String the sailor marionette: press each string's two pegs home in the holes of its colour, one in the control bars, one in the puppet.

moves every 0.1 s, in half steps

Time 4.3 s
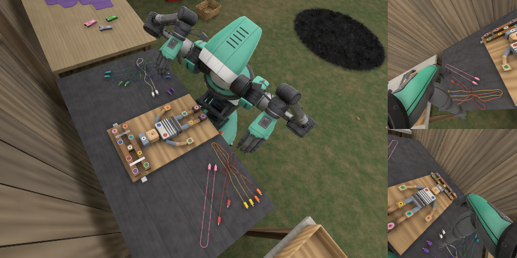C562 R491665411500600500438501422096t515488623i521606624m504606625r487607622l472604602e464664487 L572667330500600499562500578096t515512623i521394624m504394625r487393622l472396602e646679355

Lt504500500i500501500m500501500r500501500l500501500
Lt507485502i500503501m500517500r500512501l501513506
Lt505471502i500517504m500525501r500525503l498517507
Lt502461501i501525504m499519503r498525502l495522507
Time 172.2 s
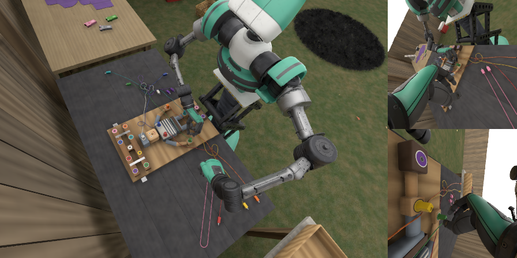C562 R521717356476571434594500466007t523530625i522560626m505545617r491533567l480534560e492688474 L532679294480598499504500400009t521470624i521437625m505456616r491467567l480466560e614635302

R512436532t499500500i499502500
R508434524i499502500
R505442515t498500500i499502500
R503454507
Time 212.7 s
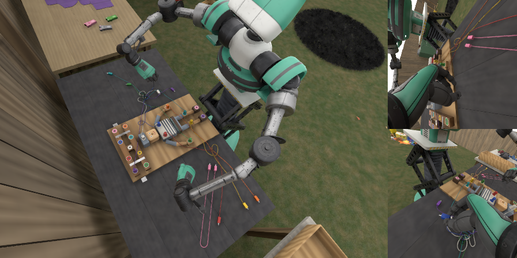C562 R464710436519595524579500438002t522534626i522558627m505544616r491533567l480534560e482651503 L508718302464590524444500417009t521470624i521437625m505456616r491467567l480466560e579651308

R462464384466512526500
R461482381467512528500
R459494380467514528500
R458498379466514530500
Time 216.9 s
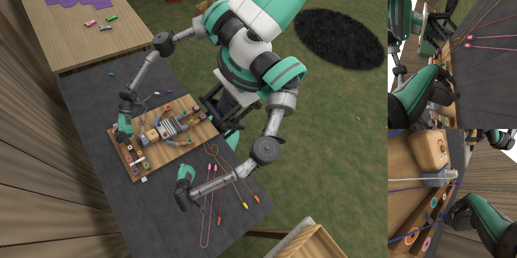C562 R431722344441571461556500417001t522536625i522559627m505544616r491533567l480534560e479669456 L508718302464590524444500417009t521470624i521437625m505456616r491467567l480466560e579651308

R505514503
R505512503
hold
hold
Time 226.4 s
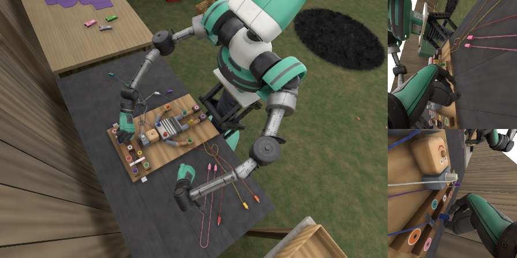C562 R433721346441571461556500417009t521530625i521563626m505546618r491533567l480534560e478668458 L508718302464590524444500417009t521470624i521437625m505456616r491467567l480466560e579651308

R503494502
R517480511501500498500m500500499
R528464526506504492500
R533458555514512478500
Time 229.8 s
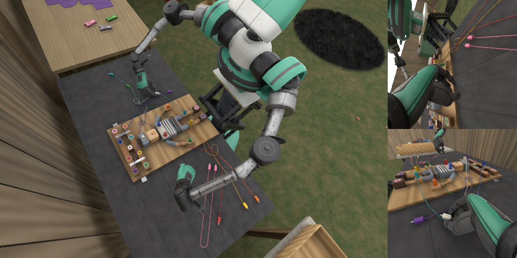C562 R466735431561579492487500401006t521532625i521562626m505544615r491533567l480534560e489659510 L508718302464590524444500417009t521470624i521437625m505456616r491467567l480466560e579651308

Rt500504500i500496500
Rt500503499i500495499
Rt500504499i500495499
Rt500505498i500494499
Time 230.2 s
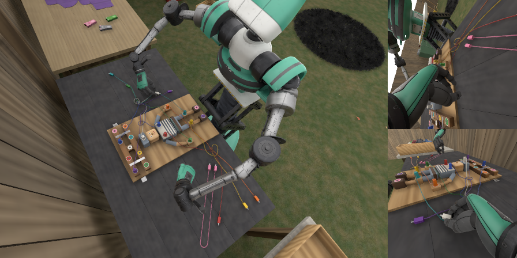C562 R466735431561579492487500401002t521534625i521559626m505544615r491533567l480534560e489659510 L508718302464590524444500417009t521470624i521437625m505456616r491467567l480466560e579651308

Rt501506498i499494499
Rt502507498i499492498
Rt502508498i499493498
Rt502509498i499495499
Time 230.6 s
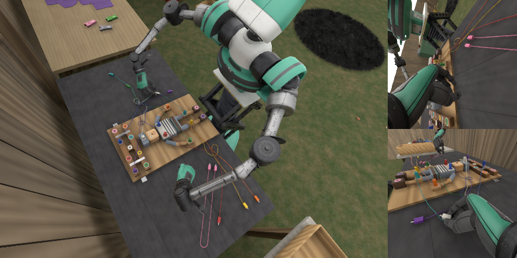C562 R466735431561579492487500401001t522535625i521559627m505544615r491533567l480534560e489659510 L508718302464590524444500417009t521470624i521437625m505456616r491467567l480466560e579651308

hold
hold
hold
R501480496
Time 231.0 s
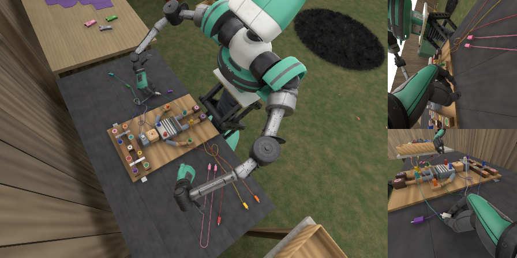C562 R466735431561579492487500401000t523537625i520560627m505544615r491533567l480534560e489659510 L508718302464590524444500417009t521470624i521437625m505456616r491467567l480466560e579651308

R499456490501496506500
R495428468501488520500
R492418442503478535500
R488418413501470546500
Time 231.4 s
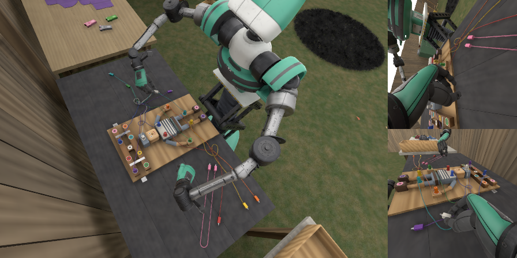C562 R465726427554584495492499400001t523537625i520561627m505545616r491533567l480534560e488655511 L508718302464590524444500417009t521470624i521437625m505456616r491467567l480466560e579651308

R484432394499466552500e463494447
R482452382496466553500
R479470379493466555500
R480488377488466554500
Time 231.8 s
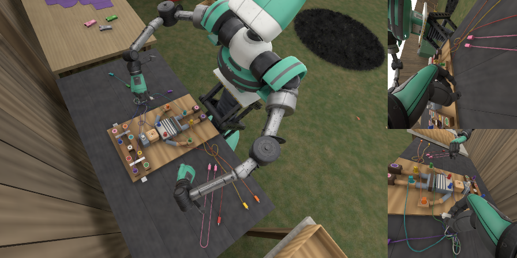C562 R459714403518598504519500402001t523537625i520561627m505545616r491533567l480534560e480656498 L508718302464590524444500417009t521470624i521437625m505456616r491467567l480466560e579651308

R479494376484466554500
R479498376480466552500
R478500378479466551500
R477502379476466551500e491516420
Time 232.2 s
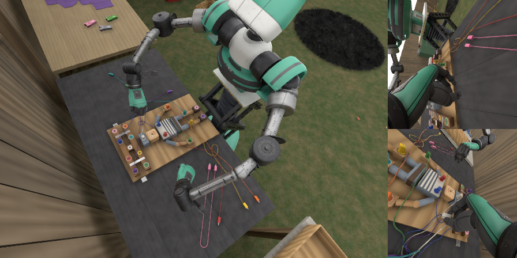C562 R453713378483598492542500409001t524537625i520561627m505545616r491533567l480534560e476660481 L508718302464590524444500417009t521470624i521437625m505456616r491467567l480466560e579651308

R477504379473466549500e496516423
R474506380468466548500
R475512385466466545500
R478516399469470537500
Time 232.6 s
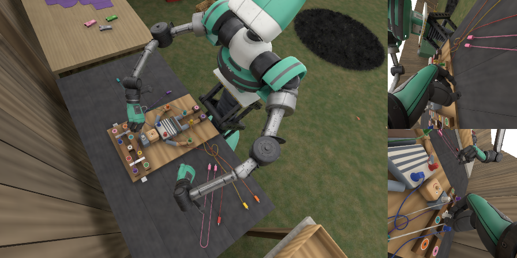C562 R447714353458584466562500422001t524537625i520561627m505545616r491533567l480534560e476664465 L508718302464590524444500417009t521470624i521437625m505456616r491467567l480466560e579651308

R480518417473476530500
R485518440482484520500
R489520459488492511500
R494518480
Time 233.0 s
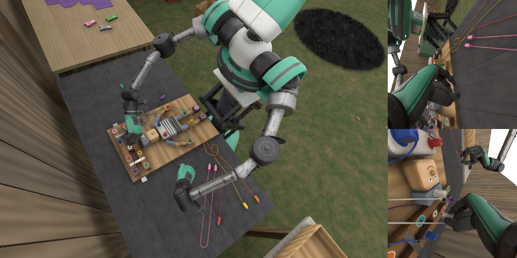C562 R444716338451572450572500430001t524537625i520561627m505545616r491533567l480534560e480669454 L508718302464590524444500417009t521470624i521437625m505456616r491467567l480466560e579651308

R497518493
hold
hold
R501500503
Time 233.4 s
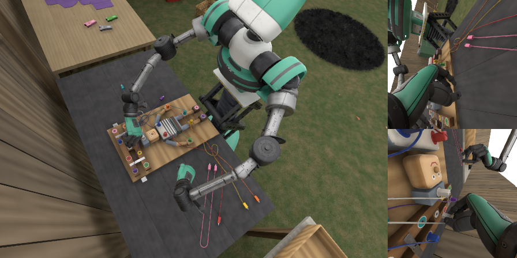C562 R444718337451571449572500430000t524537625i520561627m505545616r491533567l480534560e481671452 L508718302464590524444500417009t521470624i521437625m505456616r491467567l480466560e579651308

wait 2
R500500500
hold
R500502500
R498506503
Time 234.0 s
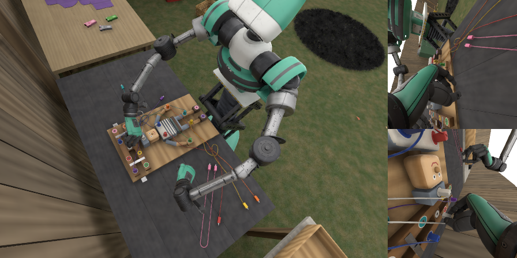C562 R444719338451571449572500430000t524537625i520561627m505545616r491533567l480534560e481671452 L508718302464590524444500417009t521470624i521437625m505456616r491467567l480466560e579651308

R498508503
hold
hold
hold
R502504501
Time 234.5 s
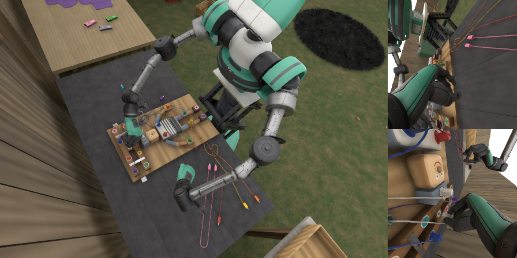C562 R443720338451571449572500430000t524537625i520561627m505545616r491533567l480534560e481671452 L508718302464590524444500417009t521470624i521437625m505456616r491467567l480466560e579651308

R502508501
R502510501
R500508500
hold
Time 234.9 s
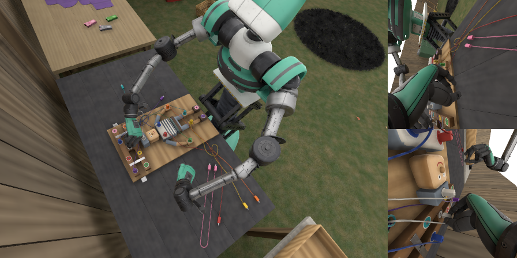C562 R443721338451571449572500430000t523537625i520561627m505545616r491533567l480534560e482672452 L508718302464590524444500417009t521470624i521437625m505456616r491467567l480466560e579651308

hold
hold
hold
hold
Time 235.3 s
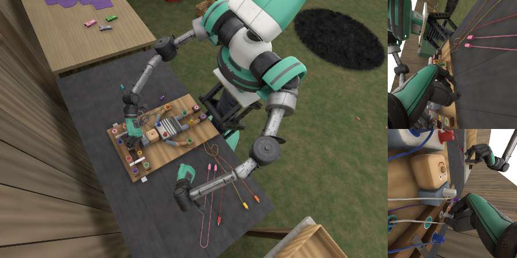C562 R443722338451571449572500430000t524537625i520561627m505545616r491533567l480534560e482672452 L508718302464590524444500417009t521470624i521437625m505456616r491467567l480466560e579651308

hold
hold
R500502500
R502504501
R503510502
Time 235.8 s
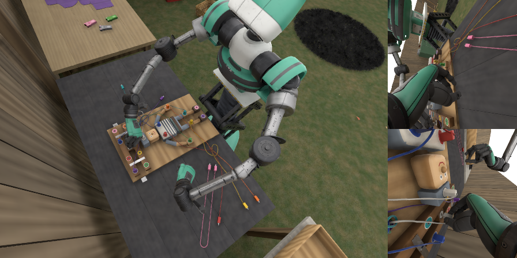C562 R443722338451571449572500430000t524537625i520561627m505545616r491533567l480534560e482672452 L508718302464590524444500417009t521470624i521437625m505456616r491467567l480466560e579651308

R507512504
hold
R503508502
hold
